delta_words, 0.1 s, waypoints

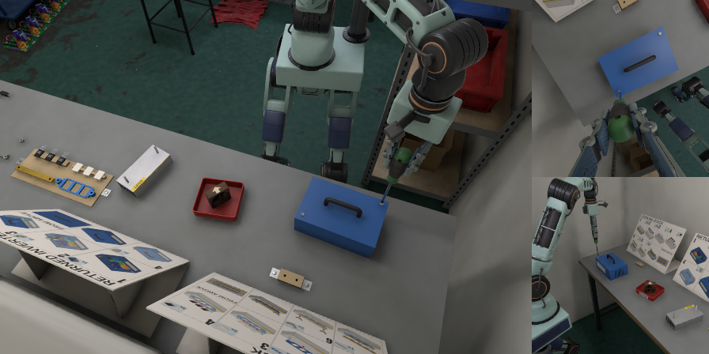R 242 624 419, 0 100 0, -83 0 56, 30. Base. Camera 875, -5 84 53, 100 5 0

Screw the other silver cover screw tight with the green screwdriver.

R left 1 ccw 11 close 30 B500500500
